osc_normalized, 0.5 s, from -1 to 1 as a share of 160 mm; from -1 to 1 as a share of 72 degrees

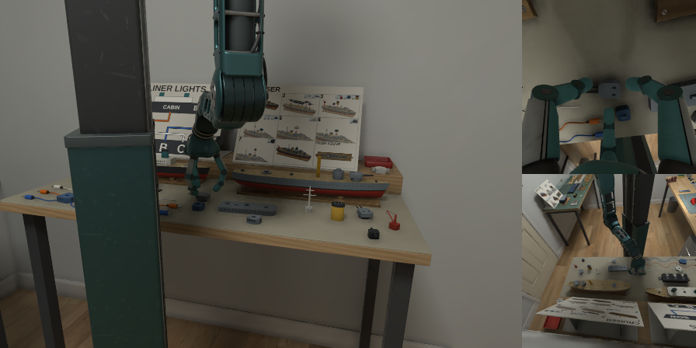R 53 319 40, 0 0 -100, 32 -95 0, 55, tips 0 -36 152, 31 18 152, -31 18 152. Base. Camera -54 -598 322, 28 92 -26, 96 -29 2

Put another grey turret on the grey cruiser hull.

[0.003, -0.006, -0.033, 0.000, 0.000, 0.000, 0.25, 0.000, 0.000, 0.000, 0.000, 0.000, 0.000, 0.000, 0.000, 0.000, 0.000, 0.000, 0.000]
